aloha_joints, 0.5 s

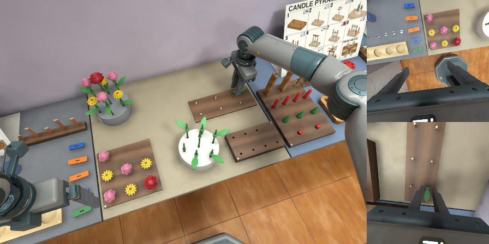R joints 94 26 -106 53 -78 81 -64, 787 -278 40, 0 0 -100, 100 0 0, 30. L joints -19 128 27 124 123 -73 45, 442 354 245, 0 0 -100, 0 -100 0, 128. Torso joints 597. Base. Camera 298 90 793, 47 -12 -88, -29 -96 -2
[-0.326, 2.243, 0.472, 2.173, 2.138, -1.273, 0.787, 1.00, 1.639, 0.445, -1.855, 0.922, -1.366, 1.405, -1.117, 0.23, 0.597, 0.000, 0.000, 0.000]

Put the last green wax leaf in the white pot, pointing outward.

[-0.326, 2.243, 0.472, 2.173, 2.138, -1.273, 0.787, 1.00, 1.622, 0.442, -1.858, 0.928, -1.380, 1.383, -1.123, 0.23, 0.597, 0.000, 0.000, 0.000]
